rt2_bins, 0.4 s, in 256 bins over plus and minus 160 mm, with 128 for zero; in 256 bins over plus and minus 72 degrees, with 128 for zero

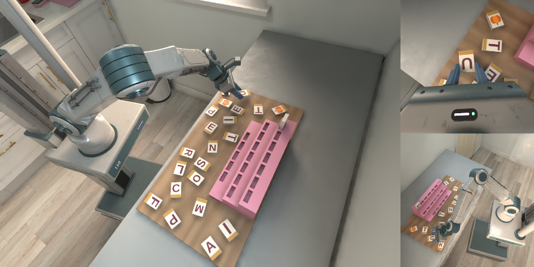R 564 353 56, 54 21 -81, 40 -92 2, 35. Base. Camera 669 -281 718, -26 50 -83, 95 30 -11

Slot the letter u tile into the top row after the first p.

0 145 104 194 94 119 162 195 128 128 128
